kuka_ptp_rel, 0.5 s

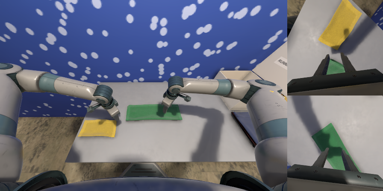R joints 74 40 -90 122 68 -89 33, 517 -169 110, 11 -4 -99, -76 65 -11, 55. L joints 89 43 -112 133 67 -77 47, 454 195 110, 11 4 -99, 73 67 11, 47. Torso joints 750. Base. Head 0 49. Camera 134 0 692, 66 0 -75, 0 -100 0

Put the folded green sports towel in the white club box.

R: PTP_REL {A1 -2.33, A2 -5.19, A3 1.90, A4 -7.08, A5 1.46, A6 -0.61, A7 17.94}
R: GRIP(57.6)
L: PTP_REL {A1 -2.34, A2 9.80, A3 -0.37, A4 -0.02, A5 -0.33, A6 1.93, A7 10.52}
L: GRIP(50.5)
